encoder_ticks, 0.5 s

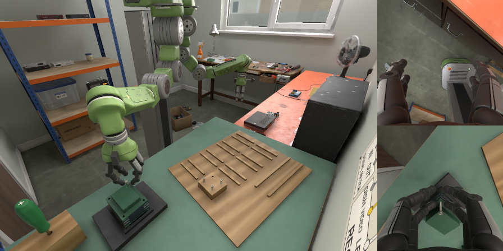R joints 91 11 62 34 126 139 19, 72 -702 949, 0 1 -100, 96 28 0, 14, tips 19 -15 146, 18 14 146, -18 16 147, -18 -16 147. L joints 8 -14 45 80 55 -142 137, 449 251 846, 0 0 -100, 0 -100 0, 126, tips 18 74 147, 18 -74 147, -18 -74 147, -18 74 147. Torso joints 731. Base. Camera 349 -1036 1378, -19 82 -54, 98 21 -3
3084,2178,2758,2439,3487,3634,2268,14,19,-15,146,18,14,146,-18,16,147,-18,-16,147,2143,1883,2555,2957,2678,432,3607,126,18,74,147,18,-74,147,-18,-74,147,-18,74,147,731,0,0,2048

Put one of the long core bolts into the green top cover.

3084,2189,2807,2405,3447,3687,2228,14,19,-15,147,18,15,146,-18,15,147,-18,-15,147,2143,1883,2555,2957,2678,432,3608,126,18,74,147,18,-74,147,-18,-74,147,-18,74,147,731,0,0,2048
